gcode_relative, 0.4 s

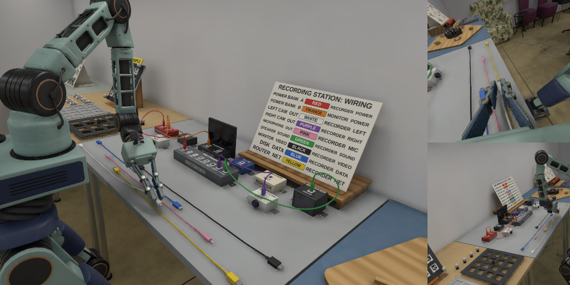R 275 -127 54, -9 -82 -57, -99 12 0, 12. Base. Camera -103 -822 533, 61 70 -37, 76 -64 3

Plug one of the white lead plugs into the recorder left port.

G91 G1 X61.1 Y29.8 Z69.1 A0.0 B0.0 C0.0 S0.4
